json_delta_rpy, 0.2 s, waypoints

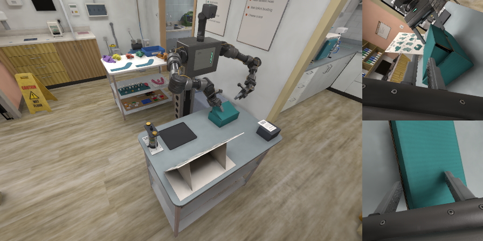R 468 -77 919, 25 47 -84, 95 2 30, 80. L 459 137 960, 16 -99 -5, -35 0 -94, 18. Base. Camera 1120 -905 1659, -61 43 -66, 54 84 4

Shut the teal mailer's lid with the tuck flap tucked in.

{"right": {"position": {"x": 3.9, "y": 2.3, "z": -8.0}, "rotation": {"roll": -0.3, "pitch": 13.8, "yaw": 0.0}}, "left": {"position": {"x": 0.3, "y": 0.8, "z": -1.3}, "rotation": {"roll": 0.0, "pitch": 0.2, "yaw": -0.1}}}
